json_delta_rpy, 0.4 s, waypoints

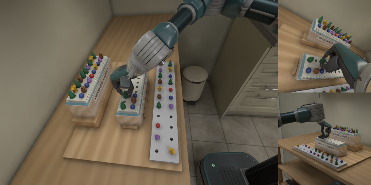R 638 -195 131, 1 0 -100, 88 -47 1, 7, tips 15 31 124, 16 60 126, 6 45 63, -10 43 56, -22 42 50. Camera 549 146 518, 7 -66 -75, -100 1 -10

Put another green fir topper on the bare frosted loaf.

{"arm": {"position": {"x": -0.8, "y": 1.2, "z": 13.0}, "rotation": {"roll": 0.0, "pitch": 0.1, "yaw": 0.0}, "grip": 0.13, "thumb": {"thumb_x": -0.1, "thumb_y": -4.4, "thumb_z": -0.1}, "index": {"index_x": -1.0, "index_y": 5.5, "index_z": -0.6}, "middle": {"middle_x": 0.0, "middle_y": -1.0, "middle_z": 1.5}, "ring": {"ring_x": -0.1, "ring_y": -0.4, "ring_z": 2.0}, "little": {"little_x": 0.2, "little_y": -1.0, "little_z": 1.5}}}
